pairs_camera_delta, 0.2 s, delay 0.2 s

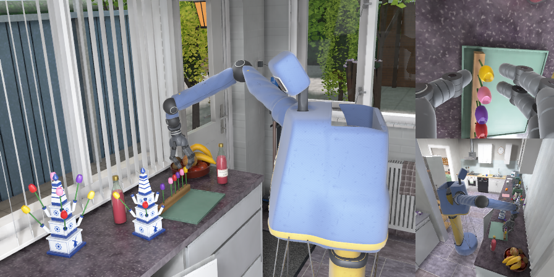R -134 149 2419, 22 95 24, 89 -9 -45, 38, tips 0 -31 177, 15 30 178, -15 30 178. Base. Camera 1950, -5 -96 -29

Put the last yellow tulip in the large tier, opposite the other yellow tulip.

position x=+5 y=+22 z=+5 rotation rx=-0.1 ry=+0.0 rz=+0.2 grip=-17 thumb thumb_x=+0 thumb_y=+11 thumb_z=-1 index index_x=+0 index_y=-8 index_z=+0 middle middle_x=+0 middle_y=-10 middle_z=-1 | base forward=+0 left=+0 turn_left=+0.0
